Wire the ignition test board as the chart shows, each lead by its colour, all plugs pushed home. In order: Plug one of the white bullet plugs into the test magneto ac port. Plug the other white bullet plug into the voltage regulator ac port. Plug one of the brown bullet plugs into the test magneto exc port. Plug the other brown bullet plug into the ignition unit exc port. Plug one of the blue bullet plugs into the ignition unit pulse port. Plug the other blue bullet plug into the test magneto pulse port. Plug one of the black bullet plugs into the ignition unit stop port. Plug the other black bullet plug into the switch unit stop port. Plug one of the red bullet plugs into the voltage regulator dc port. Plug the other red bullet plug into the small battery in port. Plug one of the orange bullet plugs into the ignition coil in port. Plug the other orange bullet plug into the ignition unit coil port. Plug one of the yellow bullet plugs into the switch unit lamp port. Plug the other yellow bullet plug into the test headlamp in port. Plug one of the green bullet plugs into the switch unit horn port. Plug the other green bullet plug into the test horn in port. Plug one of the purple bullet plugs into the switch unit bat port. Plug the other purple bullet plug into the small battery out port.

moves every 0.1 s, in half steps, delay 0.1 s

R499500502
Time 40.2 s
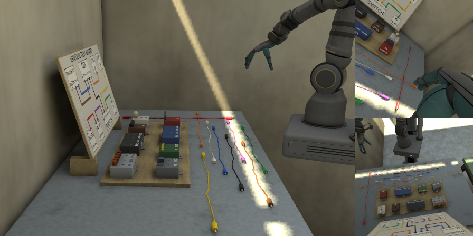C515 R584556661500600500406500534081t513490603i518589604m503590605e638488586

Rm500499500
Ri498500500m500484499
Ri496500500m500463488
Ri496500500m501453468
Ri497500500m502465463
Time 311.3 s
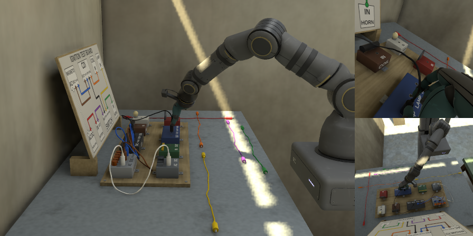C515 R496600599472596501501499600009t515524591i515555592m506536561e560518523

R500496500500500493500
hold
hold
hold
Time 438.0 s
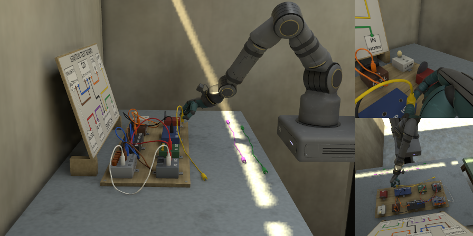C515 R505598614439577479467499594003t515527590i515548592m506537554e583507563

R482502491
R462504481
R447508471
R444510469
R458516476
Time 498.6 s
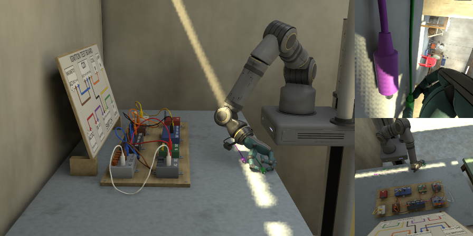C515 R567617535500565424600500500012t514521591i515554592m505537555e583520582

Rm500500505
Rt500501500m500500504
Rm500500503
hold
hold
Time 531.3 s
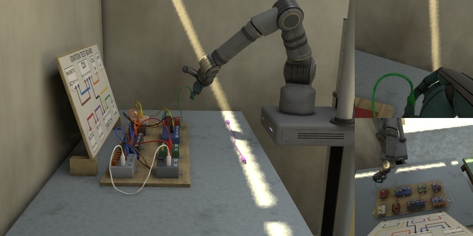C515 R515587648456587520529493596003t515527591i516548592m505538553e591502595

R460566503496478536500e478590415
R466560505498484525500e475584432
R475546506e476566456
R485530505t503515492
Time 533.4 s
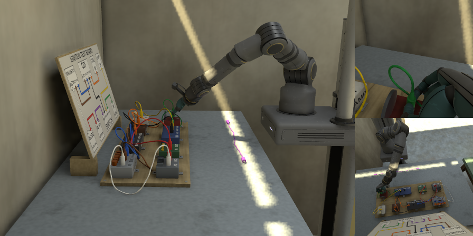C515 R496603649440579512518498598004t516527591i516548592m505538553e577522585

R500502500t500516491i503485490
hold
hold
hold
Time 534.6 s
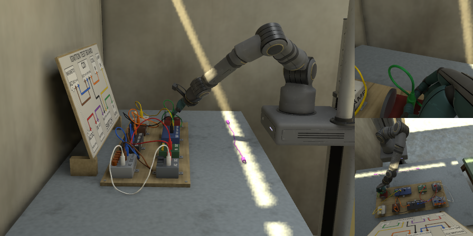C515 R496604649440579512518499598003t516527591i515548592m505538553e577523585

hold
hold
hold
hold
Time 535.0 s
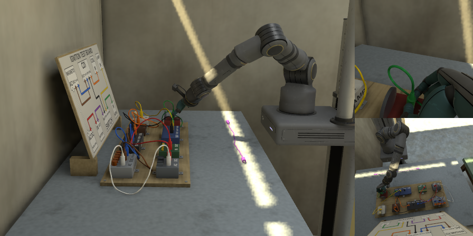C515 R496604649440579512518499598003t517527591i515548592m505538553e576523585

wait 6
R499504502i504482488
R499502502t500515492i503486491m500500501
R499500502t499507496i501496496m500499505
R499498502499500497500t498499499i499505499m500498507
R499494502496500483500t498497500i499507500
R499488502493500470500t498496500i499507500m500500502
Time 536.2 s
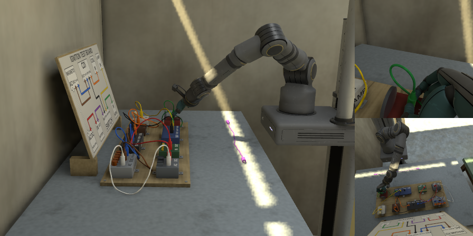C515 R496604648441580512518499598004t516527590i515550591m505536559e576523585

R498482503490500456500m500500502
R496478502489500450500t500499500i500501500m500501503
R496472502487500446500
R497472501487500449500
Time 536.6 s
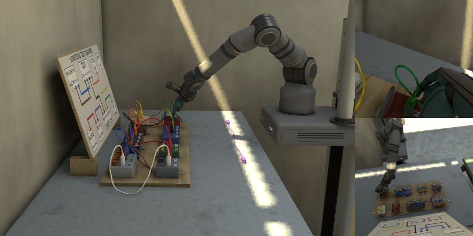C515 R497603648459591509518499598010t514524590i514556591m505536562e573516594

R499478502489500462500i500499500
R500486500
hold
R500498500
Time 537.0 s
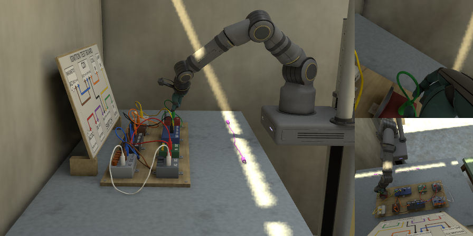C515 R497600648477597504518500598010t515524590i515555591m505537562e570513603

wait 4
R501502503
hold
hold
hold
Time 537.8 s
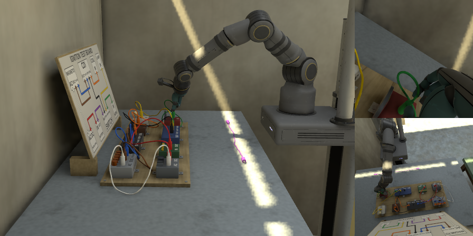C515 R497600648478597503518501598010t515524590i515555591m505537562e570513603

hold
Rt500505500i500495500
R499500502
Ri501495500
Ri501495500
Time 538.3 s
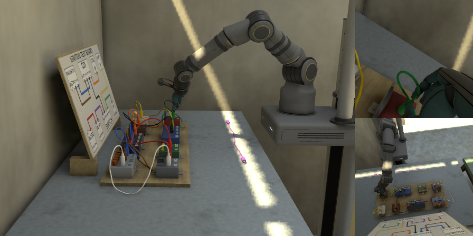C515 R497600648478597503518501598004t515528590i515551592m505537562e570513603

R499498502i501495500
Rt500501500i500495500
R499500502t500503500i500495500
R499502502t500504500i500499500
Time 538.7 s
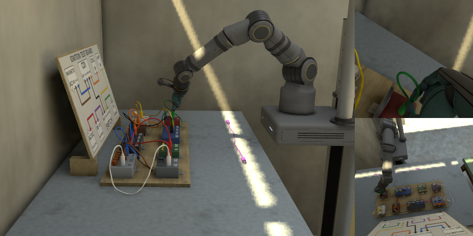C515 R497600648478597503518501598000t515529591i516546592m505537563e570513603

R499504502t500505498i501495497m500500499
R499506502t502514491i503486490m500500497
R499508502t503521485i505479483
R499512502t504523483i506478481m500500497
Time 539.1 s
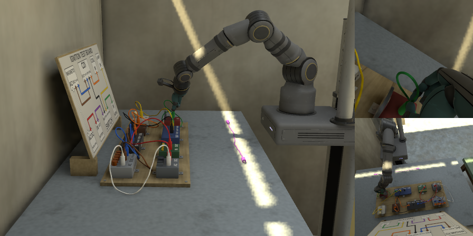C515 R497600649478597504518501598000t515530591i516545592m505537561e570513603

R499514502m500500497
R500516500501500498500
R498520499m500500497
R498520499
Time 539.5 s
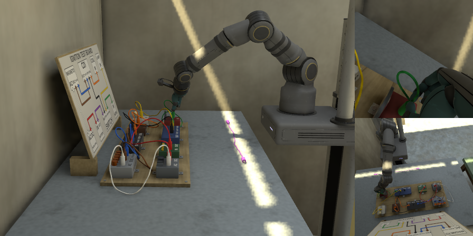C515 R497600649478597504518500598000t515530590i516545592m505537557e569513603

R497518501
R500520500t504524483m500500498
hold
hold
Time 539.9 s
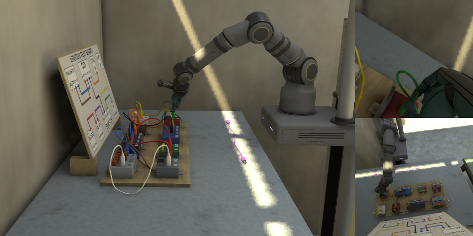C515 R497601648478597504518500598000t515530590i516545592m505537555e569514603

Rm500501498
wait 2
R501514503t503521486i505480484m500500501
R501510503500500500500t501511493i502491492m500499504
R501506503t500497499i500506499m500500505
R501500503t499492501i498511500m500499507
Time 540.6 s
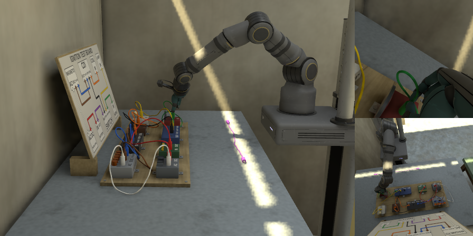C515 R497601648478597504518500598000t515530590i516545591m505538554e569514603

R506494502t499490502i497513501m500499506
R514486500i498508501
R524476496t500498500i500502500
R532464494
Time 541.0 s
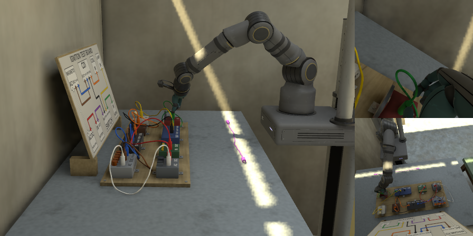C515 R498601649478597504518500598013t514521591i514557591m505536562e570513603

R532436494i500499500
R531408496
R525390497
R521386497
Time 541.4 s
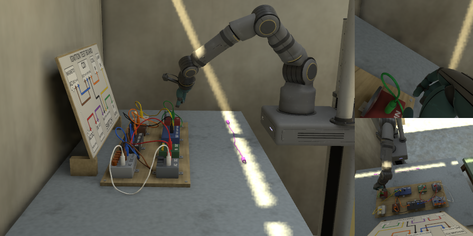C515 R502593648477597504518500598012t514522591i514557591m505536562e576507603

R518400497
R513418499
R509446501
hold
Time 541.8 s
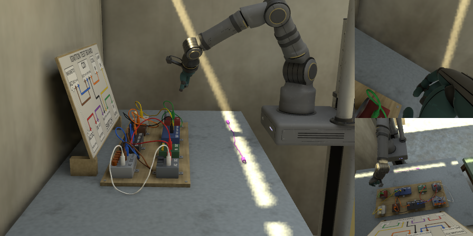C515 R505577647477597504518500598012t514522591i514557591m505536562e584500607

hold
hold
hold
B500501500
B499507500
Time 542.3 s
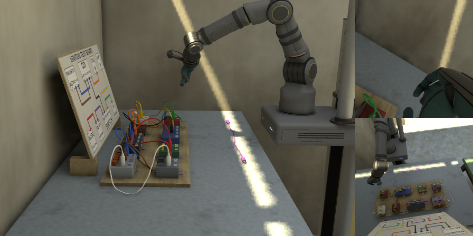C515 R506573647477597504518500598012t514522591i514557591m505536562e586498608

B498518500
B496533500
B494546500
B493556500
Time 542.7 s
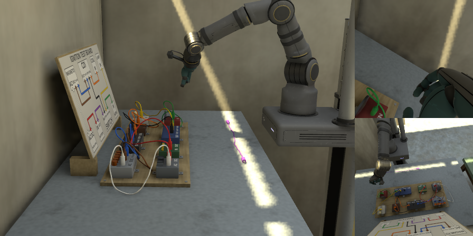C515 R506574641478597504518500598012t514522591i514557591m505536562e586498601

B492563500
B492567500
B491568500
B492565500
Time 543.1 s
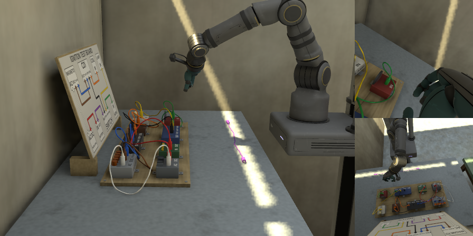C515 R509574617478597504518500598012t514522591i514557591m505536562e589498577

B492560500
B494551500
B495539500
B497525500
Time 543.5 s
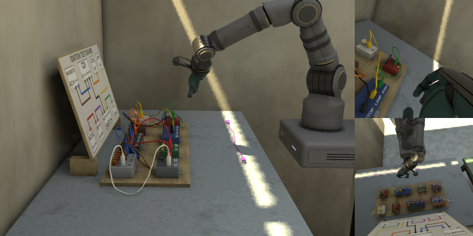C515 R512573592478597504518500598012t514522591i514557591m505536562e592498553

hold
hold
hold
hold
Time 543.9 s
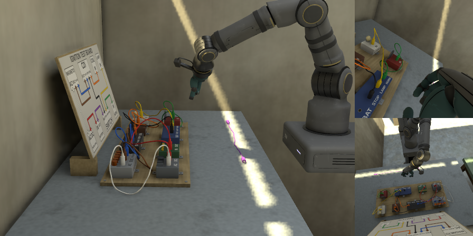C515 R513574586478597504518500598012t514522591i514557591m505536562e593498547

hold
hold
hold
R512504526499492497500
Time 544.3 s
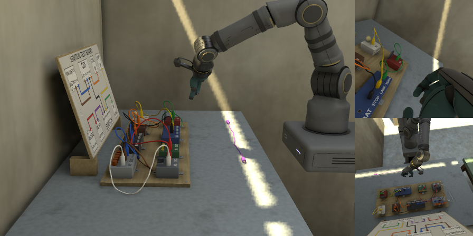C515 R513574586478597504518500598012t514522591i514557591m505536562e593498547

R523508550502482494500
R534512574505470489500
R537516583507460485500
R539516584509454482500
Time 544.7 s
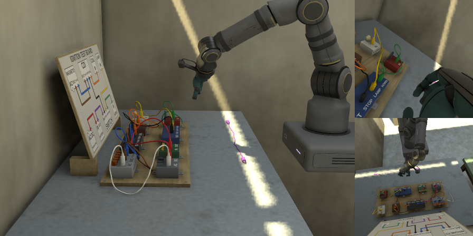C515 R516574592480598504511499599012t514522591i514557591m505536562e595497549

R540516587510450480500
R540516587510450480500
R539516584511450479500
R539516584513450480500
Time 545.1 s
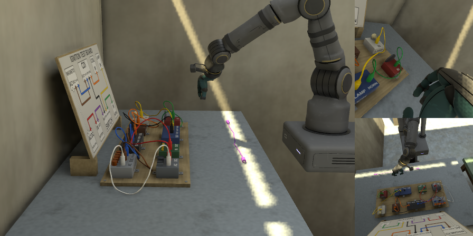C515 R523577606489599505483494598012t514522591i514557591m505536562e598493555

R539516584515450481500
R539518584516450479500
R539516584517452480500
R539518584517452480500
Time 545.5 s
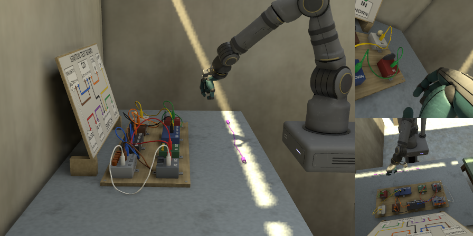C515 R529580619498599510457490590012t514522591i514557591m505536562e600492560

R540516582520454480500
R540518582520454480500
R540518582522454481500
R540518582522454481500
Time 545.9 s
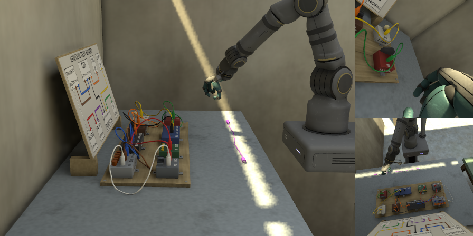C515 R534582630504598519438487577012t514522591i514557591m505536562e599492563

R540518582523454479500
R540518582525454480500
R540518582527454479500
R538518581528456482500
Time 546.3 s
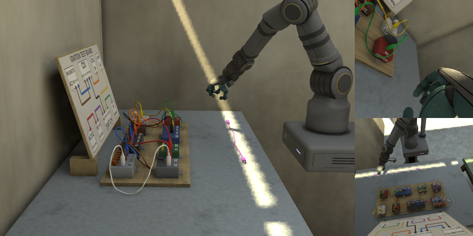C515 R541585645508594534418487556012t514522591i514557591m505536562e590497560

R540520580529456480500
R540526580531458482500
R541532578531458482500
R540540575532458483500
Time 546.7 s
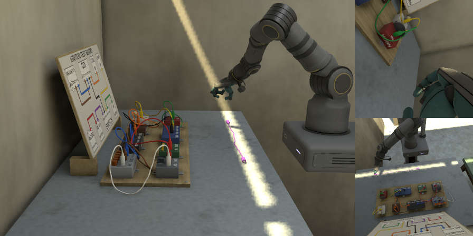C515 R547588656508588547407489536012t514522591i514557591m505536562e576508560

R538548571534460484500
R533560564536460485500
R530572554536462485500e450602560
R525584542535466486500e457606556
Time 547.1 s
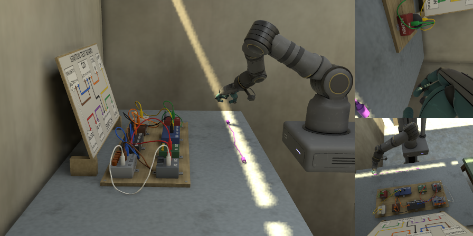C515 R553595668503576565401494511012t514522591i514557591m505536562e566520569

R519588533529472488500e466606547
R515578521521482492500e477584535
R509560513513490494500
R504536505
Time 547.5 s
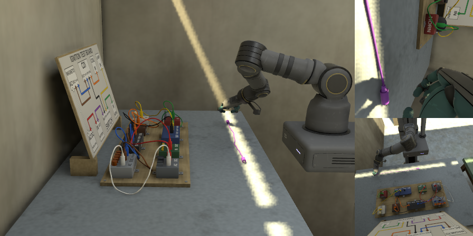C515 R555608674497566575400499497012t514522591i514557591m505536562e560536577

hold
hold
R500502500
hold
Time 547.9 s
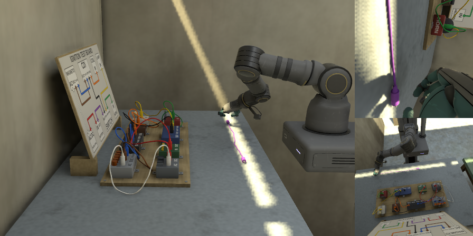C515 R556611674497564577400500496012t514522591i514557591m505536562e559540578

hold
hold
hold
R498498499
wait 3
R501510498
R503520499499502502500
R504528498497504501500
R503530499
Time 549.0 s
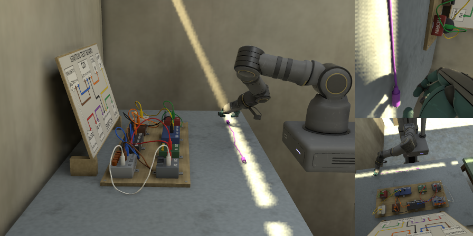C515 R556612674497564577400500496012t514522591i514557591m505536562e559540578

R501528498
R500524500
R500518500
R500512500
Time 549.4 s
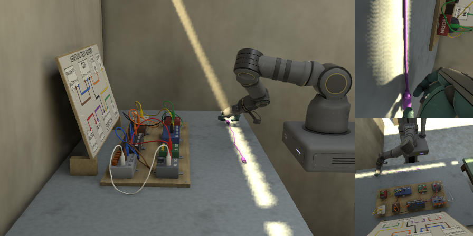C515 R556616674498565576400500497012t514522591i514557591m505536562e559542579

hold
hold
hold
hold
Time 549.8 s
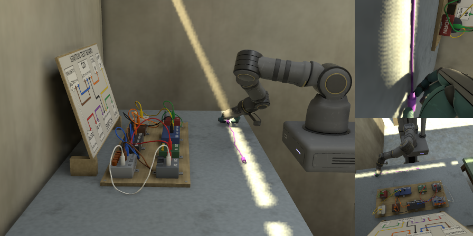C515 R556618674498565576400500497012t514522591i514557591m505536562e559543580

Rt500504500i500495500
R498502499
Rt500504500i500495500
Ri500495500
R499500502t500502500i500495500
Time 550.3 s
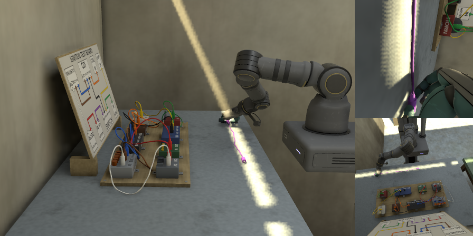C515 R556618674498565576400500497006t514526591i515552592m506536562e559544579

Rt500502500i500495500
Rt500500499i500498499
Rt501506496i502493495m500500498
Rt502512493i503488492m500500497
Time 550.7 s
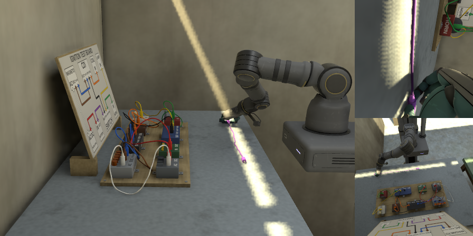C515 R556618674498565576400500497004t514526591i515549592m506536562e559544580

Rt502514493i503488492
Rt502515493i503486492m500500497
hold
Rm500500497
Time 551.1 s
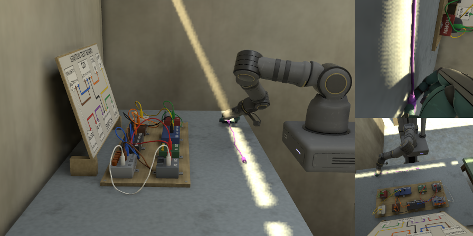C515 R556618674498565576400500497003t515527590i515548591m506536558e559544580

Rt501516492
R500500500
Ri503486491m500500498
hold
hold
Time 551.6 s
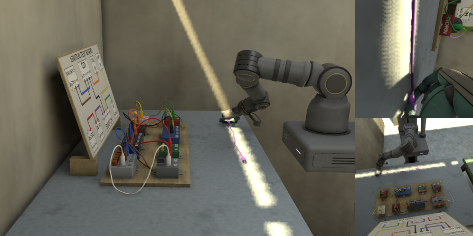C515 R556618674498565576400500497003t515527591i515548592m506536555e559544580

R500498500m500501498
R500496500
R500492500
R500488500
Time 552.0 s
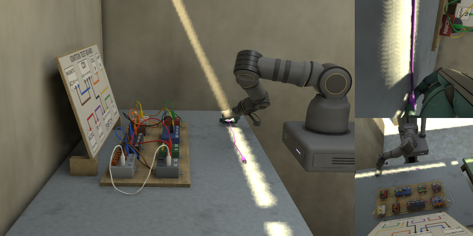C515 R556618674498565576400500497003t514527591i516548592m506537553e559543580

R500484500
R500478500
R500476500
R500474500
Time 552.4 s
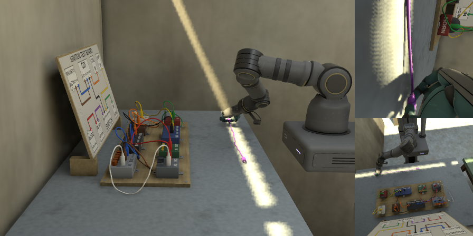C515 R556616674498565576400500497003t514527591i516548592m506537553e559542579

hold
hold
R500496500
hold
